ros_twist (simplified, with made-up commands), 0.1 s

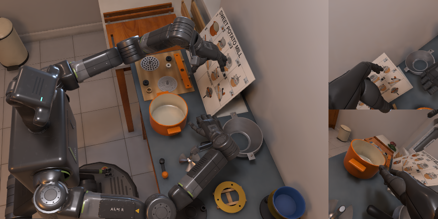R 581 -15 86, -1 19 -98, -4 98 19, 0, tips 64 95 80, 23 81 104, 4 84 111, -13 78 105, -31 69 91. L 605 130 324, 0 0 -100, -100 0 0, 96, tips 15 12 123, 23 -106 124, 6 -106 125, -10 -40 67, -21 -39 60. Base. Camera 306 -509 1182, 11 50 -86, 98 -20 1

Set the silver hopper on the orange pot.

right_twist: {linear: {x: 0.000, y: -0.047, z: -0.140}, angular: {x: 0.00, y: 0.00, z: 0.00}}
right_gripper: {position: 0.000}
right_thumb: {thumb_x: 0.000, thumb_y: 0.000, thumb_z: 0.000}
right_index: {index_x: 0.000, index_y: 0.000, index_z: 0.000}
right_middle: {middle_x: 0.000, middle_y: 0.000, middle_z: 0.000}
right_ring: {ring_x: 0.000, ring_y: 0.000, ring_z: 0.000}
right_little: {little_x: 0.000, little_y: 0.000, little_z: 0.000}
left_twist: {linear: {x: 0.000, y: 0.000, z: 0.000}, angular: {x: 0.00, y: 0.00, z: 0.00}}
left_gripper: {position: 0.096}
left_thumb: {thumb_x: 0.000, thumb_y: 0.000, thumb_z: 0.000}
left_index: {index_x: 0.000, index_y: 0.000, index_z: 0.000}
left_middle: {middle_x: 0.000, middle_y: 0.000, middle_z: 0.000}
left_ring: {ring_x: 0.000, ring_y: 0.000, ring_z: 0.000}
left_little: {little_x: 0.000, little_y: 0.000, little_z: 0.000}
cmd_vel: {linear: {x: 0.000, y: 0.000}, angular: {z: 0.00}}
